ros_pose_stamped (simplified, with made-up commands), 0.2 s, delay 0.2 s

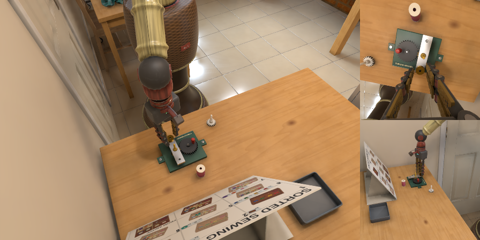R 621 -409 67, 0 1 -100, 0 -100 -1, 35. Camera 1016 -604 714, -52 32 -79, 62 78 -9
pose: {position: {x: 0.6214, y: -0.4091, z: 0.0672}, orientation: {x: -1.000, y: 0.002, z: -0.001, w: 0.003}}
gripper: {position: 0.0345}

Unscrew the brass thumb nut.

pose: {position: {x: 0.6212, y: -0.4087, z: 0.0579}, orientation: {x: -1.000, y: 0.002, z: -0.001, w: 0.003}}
gripper: {position: 0.0142}
